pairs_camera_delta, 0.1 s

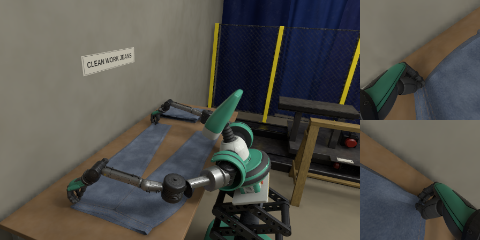R -202 29 1988, -7 91 40, -90 -23 37, 0, tips 18 45 121, 21 61 125, 4 59 125, -13 55 122, -27 56 110. L -467 361 1136, -11 91 40, 97 18 -15, 0, tips 13 -49 123, 22 -52 126, 3 -52 126, -13 -50 122, -28 -52 110. Base. Camera 1620, 4 -92 -39

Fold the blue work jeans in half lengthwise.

R: position x=-1 y=+2 z=+1 rotation rx=+0.0 ry=+0.0 rz=-0.1 grip=-1 thumb thumb_x=+3 thumb_y=+31 thumb_z=-19 index index_x=-1 index_y=-23 index_z=-10 middle middle_x=+1 middle_y=-11 middle_z=-5 ring ring_x=+0 ring_y=+0 ring_z=+0 little little_x=+0 little_y=+0 little_z=+0 | L: position x=+4 y=+1 z=+2 thumb thumb_x=+2 thumb_y=+14 thumb_z=+1 index index_x=-1 index_y=-6 index_z=+0 middle middle_x=+0 middle_y=-6 middle_z=-1 ring ring_x=+0 ring_y=-8 ring_z=+0 little little_x=+0 little_y=-7 little_z=+0 | base forward=+0 left=+0 turn_left=+0.0
